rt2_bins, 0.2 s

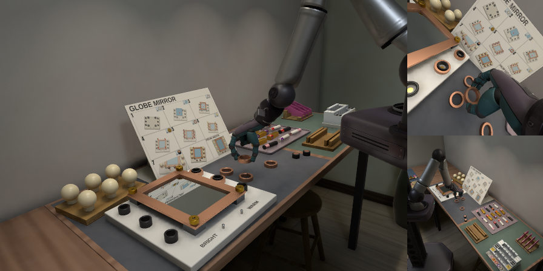R 337 361 71, 0 0 -100, 71 70 0, 40, tips 15 18 124, 24 73 126, 6 73 126, -10 42 56, -22 42 51. Base. Camera -493 688 436, 93 -22 -31, -24 -97 -6

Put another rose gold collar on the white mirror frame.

0 128 128 128 128 128 128 188 128 128 128 128 128 128 128 128 128 128 128 128 128 128 128 90 146 128
